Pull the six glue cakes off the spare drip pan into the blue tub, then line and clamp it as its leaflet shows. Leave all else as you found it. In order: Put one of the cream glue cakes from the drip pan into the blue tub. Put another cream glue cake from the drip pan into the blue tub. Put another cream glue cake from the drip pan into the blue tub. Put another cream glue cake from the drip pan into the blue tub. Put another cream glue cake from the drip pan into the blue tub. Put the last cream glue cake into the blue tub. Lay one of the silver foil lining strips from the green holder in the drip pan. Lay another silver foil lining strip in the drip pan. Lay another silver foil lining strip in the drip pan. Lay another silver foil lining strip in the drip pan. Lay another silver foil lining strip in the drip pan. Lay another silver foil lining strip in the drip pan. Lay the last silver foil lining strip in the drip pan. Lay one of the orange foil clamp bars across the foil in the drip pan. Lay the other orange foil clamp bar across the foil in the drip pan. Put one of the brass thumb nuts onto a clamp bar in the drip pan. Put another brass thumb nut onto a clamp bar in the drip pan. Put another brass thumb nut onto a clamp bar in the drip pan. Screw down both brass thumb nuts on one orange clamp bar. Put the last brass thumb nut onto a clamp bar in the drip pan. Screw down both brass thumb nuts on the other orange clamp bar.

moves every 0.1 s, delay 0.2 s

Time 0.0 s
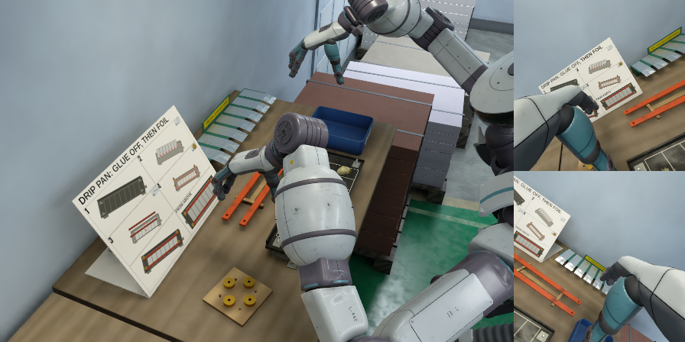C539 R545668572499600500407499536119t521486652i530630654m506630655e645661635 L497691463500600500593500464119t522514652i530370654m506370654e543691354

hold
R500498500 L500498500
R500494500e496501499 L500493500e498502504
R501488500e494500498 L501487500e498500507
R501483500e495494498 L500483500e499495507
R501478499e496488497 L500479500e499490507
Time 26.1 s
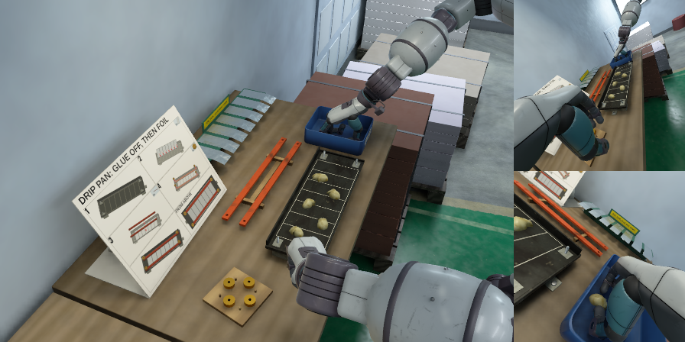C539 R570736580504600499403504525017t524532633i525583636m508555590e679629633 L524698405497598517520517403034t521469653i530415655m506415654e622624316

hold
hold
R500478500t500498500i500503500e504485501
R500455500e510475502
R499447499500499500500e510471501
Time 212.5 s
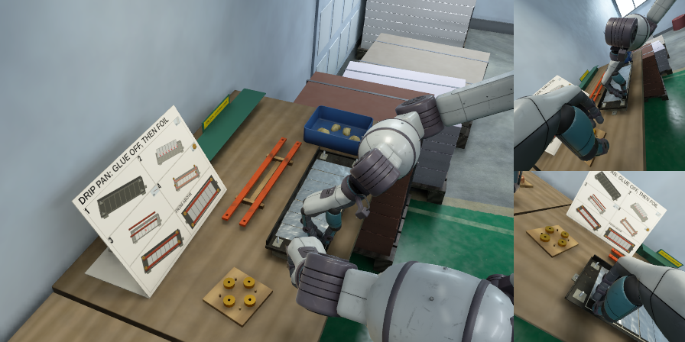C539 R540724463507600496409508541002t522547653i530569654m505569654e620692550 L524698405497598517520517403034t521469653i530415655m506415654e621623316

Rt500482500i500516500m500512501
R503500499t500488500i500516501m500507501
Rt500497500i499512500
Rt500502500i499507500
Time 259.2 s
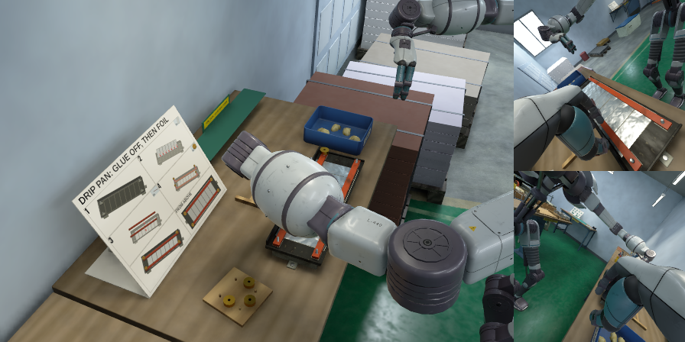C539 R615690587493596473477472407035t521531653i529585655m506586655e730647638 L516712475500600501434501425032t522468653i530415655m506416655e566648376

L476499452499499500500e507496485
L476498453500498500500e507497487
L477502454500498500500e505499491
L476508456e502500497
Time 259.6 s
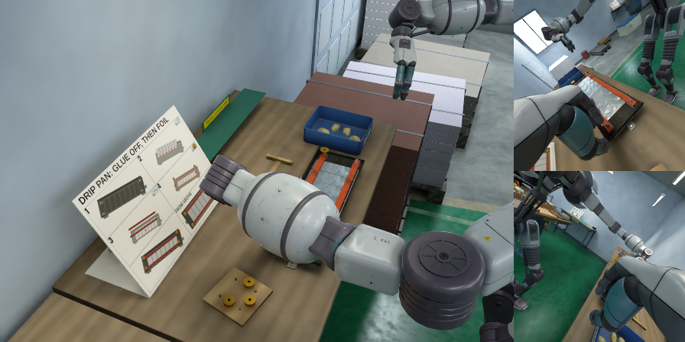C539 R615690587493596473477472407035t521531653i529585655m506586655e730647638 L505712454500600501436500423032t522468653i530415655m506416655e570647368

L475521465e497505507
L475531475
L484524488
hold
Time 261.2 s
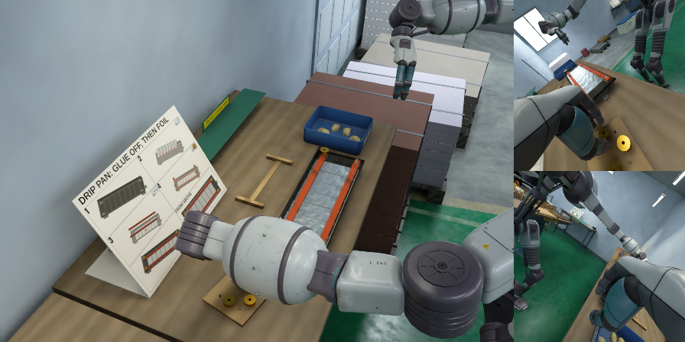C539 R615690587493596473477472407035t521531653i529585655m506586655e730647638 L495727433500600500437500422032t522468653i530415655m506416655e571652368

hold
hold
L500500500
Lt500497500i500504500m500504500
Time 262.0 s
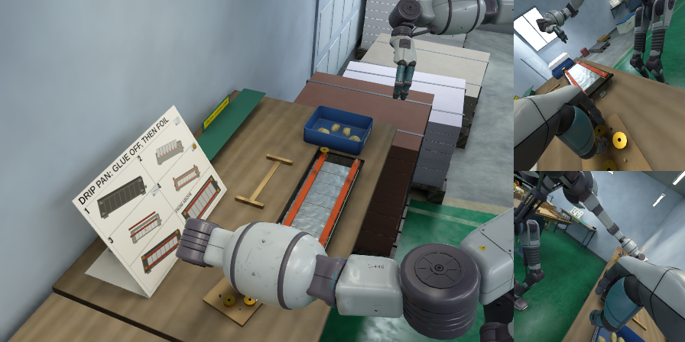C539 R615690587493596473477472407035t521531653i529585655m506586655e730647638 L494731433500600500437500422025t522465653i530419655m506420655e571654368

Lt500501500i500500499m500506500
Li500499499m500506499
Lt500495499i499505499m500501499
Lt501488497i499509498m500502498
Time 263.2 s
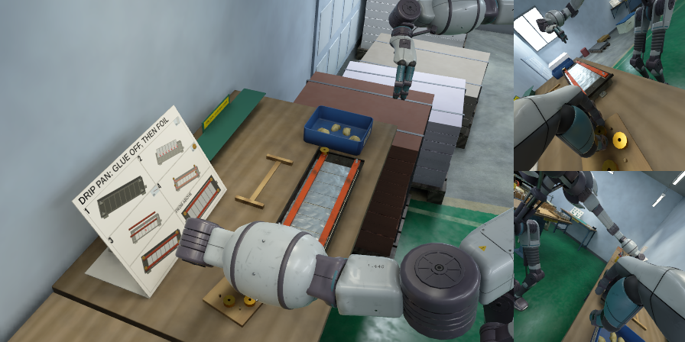C539 R615690587493596473477472407035t521531653i529585655m506586655e730647638 L494731433500600500437500422017t521463653i530423655m506427654e571654368

L505468508e501484492
L511460516t502484496e502484491
L517464524500501500500e502487493
L522475532t502483495i499512496m500504498e501492496
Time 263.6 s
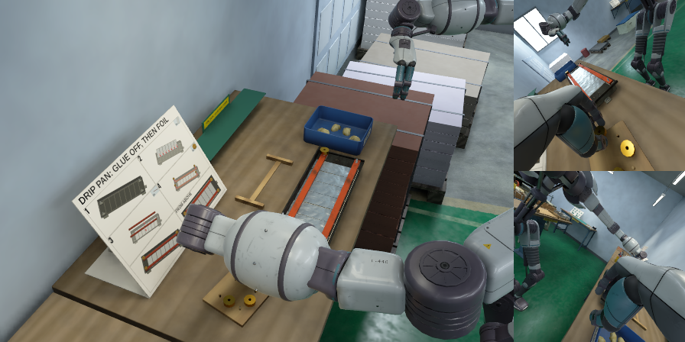C539 R614690587493596473477472407035t521531653i529585655m506586655e730647638 L496722435500600500437500422017t521463653i531423655m506427654e571650366

L525488537500501499500t502481495i499513496e499497500
L527496541e498500503
L528499543501501500500m501505499e497502505
L529500543501502500500t502483495m501506498e496503507
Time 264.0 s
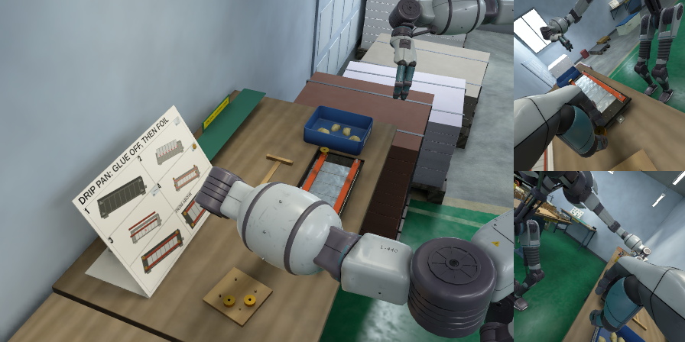C539 R615690587493596473477472407035t521531653i529585655m506586655e730647638 L506712450500600499436499423016t521462653i531424655m505427654e572646364

L530501543e495504510
L530501543500501499500e494504512
L529500543501501499500e493503514
L529502543501502500500e493504516
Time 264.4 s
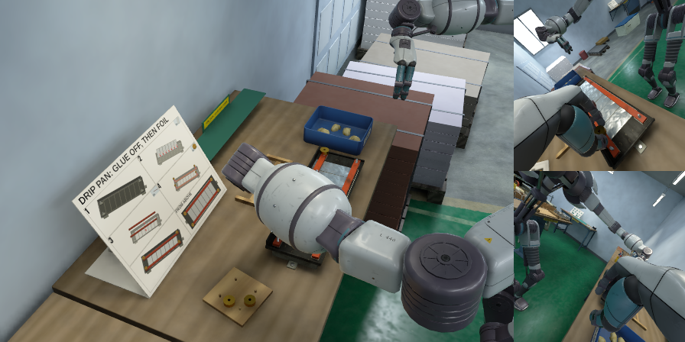C539 R615690587493596473477472407035t521531653i529585655m506586655e730647638 L519712468499600499434499425016t522461653i531423655m506427655e570647367

L528499543501502500500e493503517
L529500543e492503519
L530501543501501500500e491504521
L529500543501502500500e491503523
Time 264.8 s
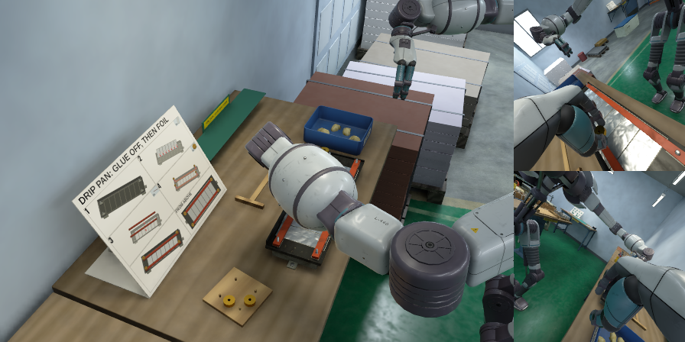C539 R615690587493596473477472407035t521531653i529585655m506586655e730647638 L532712487500600499433499426016t522461653i531423655m506427655e567648374

L529501543e491504526
L529500543501501500500e492504527
L529500543500502500500e492503529
L529500543e492503531
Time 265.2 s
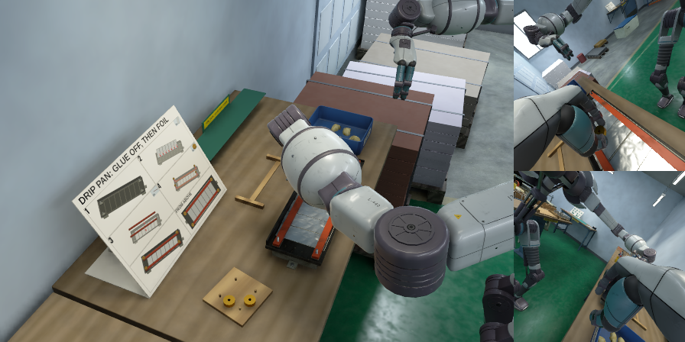C539 R615690587493596473477472407035t521531653i529585655m506586655e730647638 L545713506500600500431500427016t522461653i531423655m506427655e563649385

L529500543501501500500e492503533
L529500543501501500500e493503533
L529500542501501500500e494503535
L529500542501502500500t501483495i499514495m501505498e496503536
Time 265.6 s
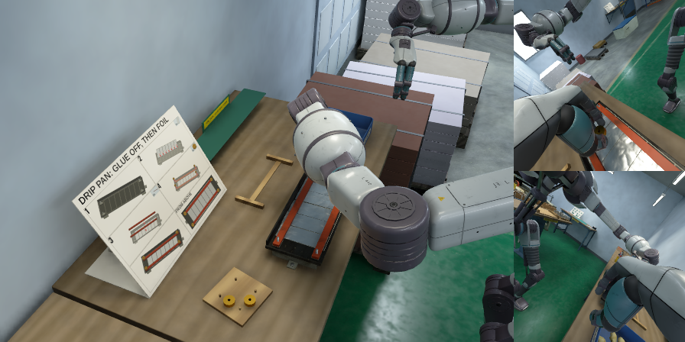C539 R615690587494596473477472407035t521531653i529585655m506586655e730647638 L557713525500600499430499429016t522461653i531423655m506427655e560650399

L526503538e497503534
L522509531e499506528
L514510520e500506518
L505504509
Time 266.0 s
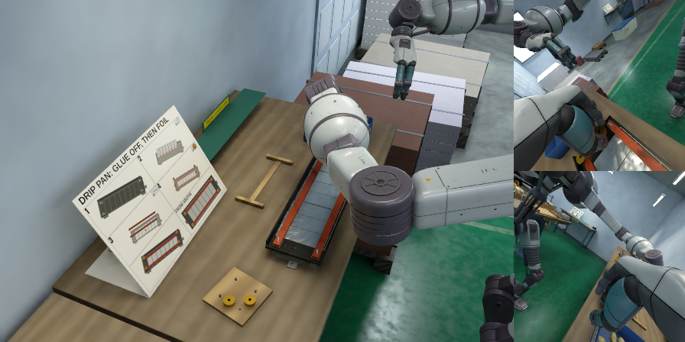C539 R615690587493596473477472407035t521531653i529585655m506586655e730647638 L570714542500600499428499430016t522462653i531424655m506427655e558651414

hold
hold
hold
hold
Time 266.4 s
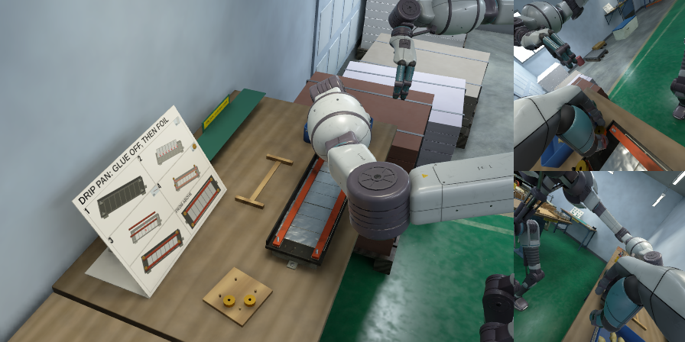C539 R615690587493596473477472407035t521531653i529585655m506586655e730647638 L572716546500600500428500430016t522462653i531424655m506427655e558653419

L509503492
L516506485
L512506487
L505505495
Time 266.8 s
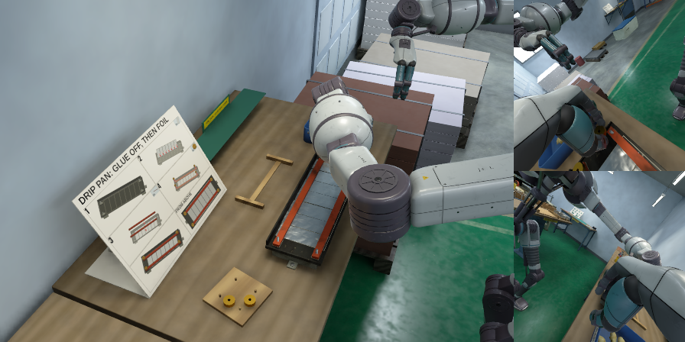C539 R615691587493596473477472407035t521531653i529585655m506586655e730647638 L575717544500600500428500430016t522462653i531424655m506427655e558653418

L501505501
L500505503
L501504503
L502503502
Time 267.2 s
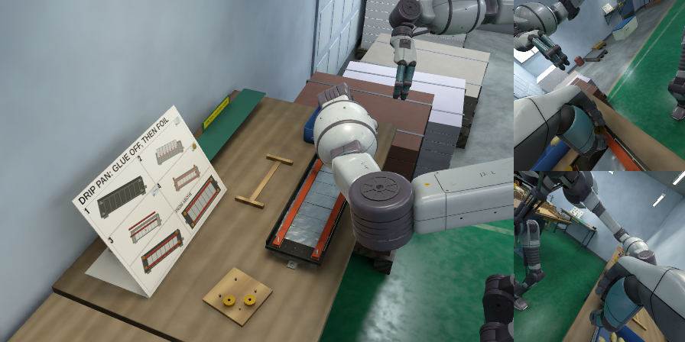C539 R615690587493596473477472407035t521531653i529585655m506586655e730647638 L577719542500600500428500430016t522462653i531424655m506427655e558655415

hold
L501501502
L501503501
L500504500
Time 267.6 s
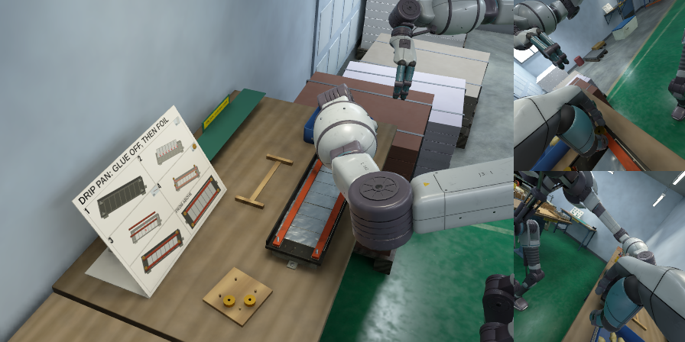C539 R615690587493596473477472407035t521531653i529585655m506586655e730647638 L577720542500600500428500430016t522462653i531424655m506427655e558656415

hold
L500500500
L500499500
hold
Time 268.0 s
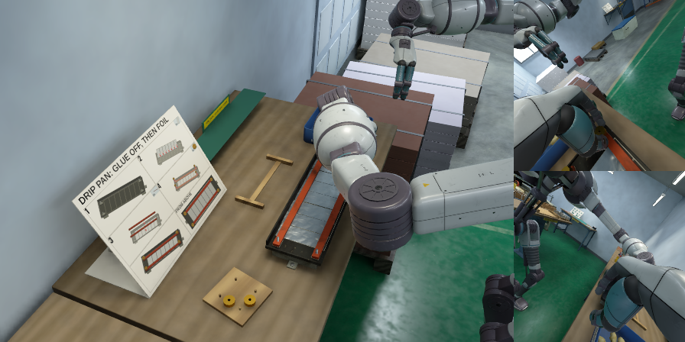C539 R614690587493596473477472407035t521531653i529585655m506586655e730647638 L577722542500600500428500430016t522463653i531425654m506427655e559656415

hold
L500501500
L500502500t501486496i499510497m500503499
Lt500495499i500503499m500501500
Lt500501500i500499500m500499500
hold
Lt500501500i500499500m500499500
Li500499500m500499500
Lt500503500i500497500m500497500
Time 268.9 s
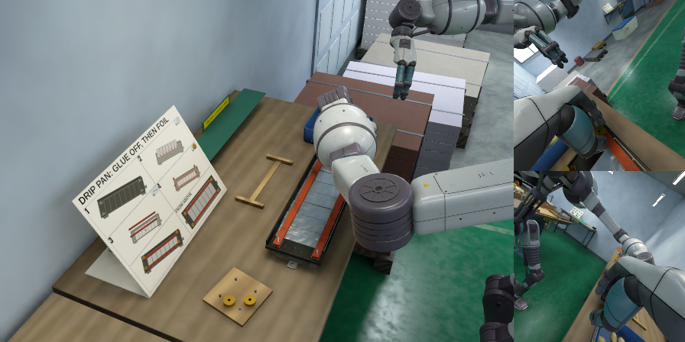C539 R615690587493596473477472407035t521531653i529585655m506586655e730647638 L577722542500600500428500430020t522465654i531423655m506426655e559657415

Lt500506500i499493500m500490500
Li499493500m500488500
Lt500502500i499496500m500493500
Lt500499500
hold
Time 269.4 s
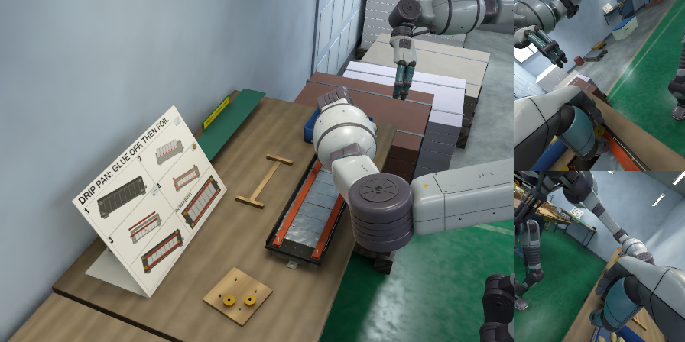C539 R615690587493596473477472407035t521531653i529585655m506586655e730647638 L577722542500600500428500430032t521470654i530417655m506417655e559657415

Lm500501500
L500499500
L500498500
L500496500e499494500
L500494500
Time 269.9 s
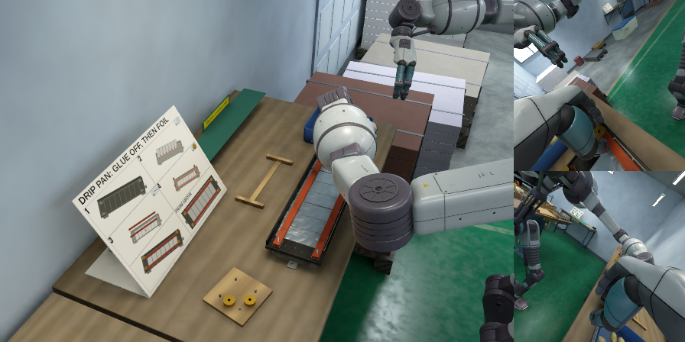C539 R615690587493596473477472407035t521531653i529585655m506586655e730647638 L577722542500600500428500430033t522469654i530415655m506416655e559657415

L500494500
hold
L500500500
hold
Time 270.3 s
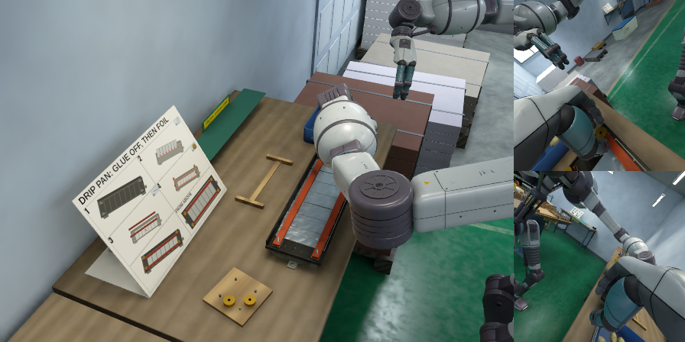C539 R615690587493596473477472407035t521531653i529585655m506586655e730647638 L577720542500600500428500430033t522469654i530415655m506416655e558655415

L499498498500499500500
L491489487500496500500
L483481474500493500500
L476484462500489500500e504488455
L472494455500485499500e507490448
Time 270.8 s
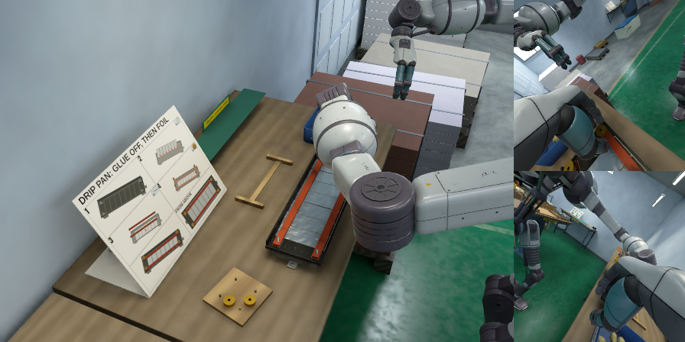C539 R615690587493596473477472407035t521531653i529585655m506586655e730647638 L574717538499600500431500427033t522469654i530415655m506416655e558654412

L469498453500483499500e511492446
L469499454500483500500e514494448
L469498454500483500500e516493451
L471500454500483500500e518493453
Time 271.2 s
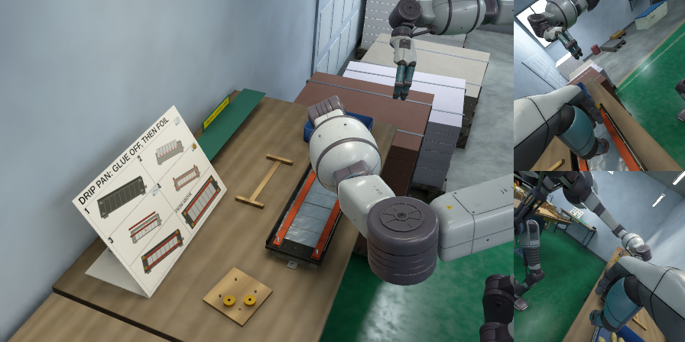C539 R615690587493596473477472407035t521531653i529585655m506586655e730647638 L562714519500600500449500414033t522469654i530415655m506416655e561650391

L470499454500483500500e519492456
L470499453499484500500e520493459
L469499453499484500500e520494462
L469498454500483500500e521492463
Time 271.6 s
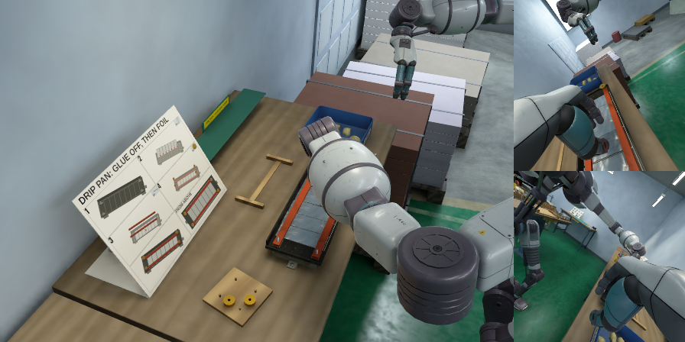C539 R615690587493596473477472407035t521531653i529585655m506586655e730647638 L548713499500600500473500404033t522469654i530415655m506416655e569646370

L470499455500483500500e522493465
L470498454500483501500e522493469
L470499454500483501500e521493472
L470499454500484500500e520494475
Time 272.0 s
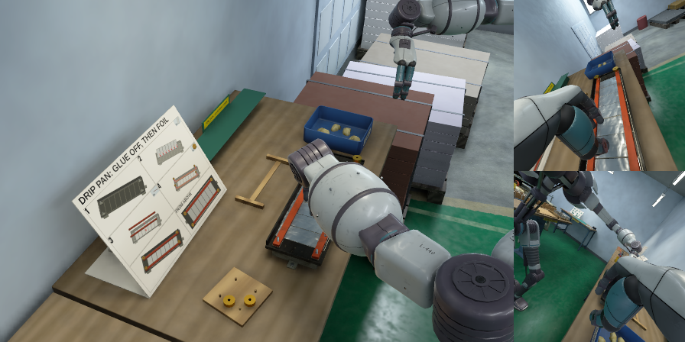C539 R615690587493596473477472407035t521531653i529585655m506586655e730647638 L535713479500600500498500400033t522469654i530415655m506416655e578643354

L469499454499484500500e520494476
L469499454499483500500e519494479
L470500454500483500500e518495481
L470498454500483501500e517495483
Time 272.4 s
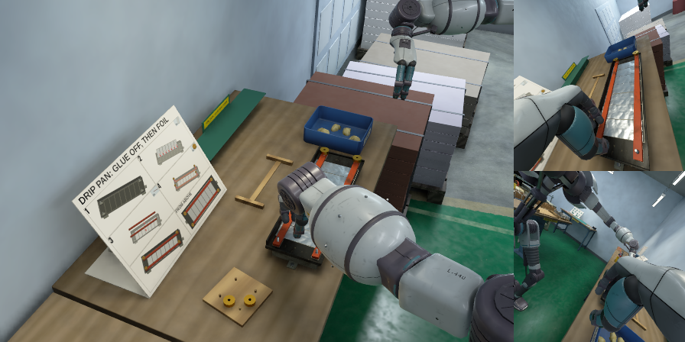C539 R615690587493596473477472407035t521531653i529585655m506586655e730647638 L521712459500600500523500403033t522469654i530415655m506416655e587641342

L470499454499483501500e515495485
L469499454499484501500
L470504456500486500500
L470510458500488500500
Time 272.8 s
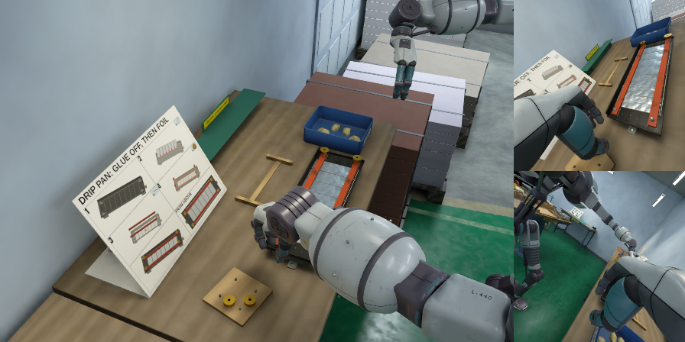C539 R615690587493596473477472407035t521531653i529585655m506586655e730647638 L508712439500600500547500412033t522469654i530415655m506416655e594638335

L472522462500493501500
L475529468
L484521481
hold
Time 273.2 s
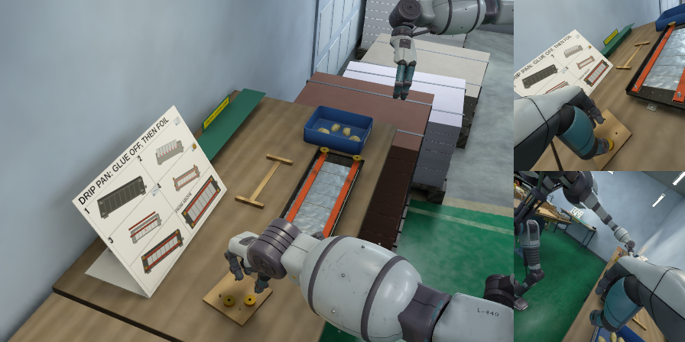C539 R615690587493596473477472407035t521531653i529585655m506586655e730647638 L495718421500600501559500419033t522469654i530415655m506416655e597639332

hold
L502500501499500500500
hold
hold
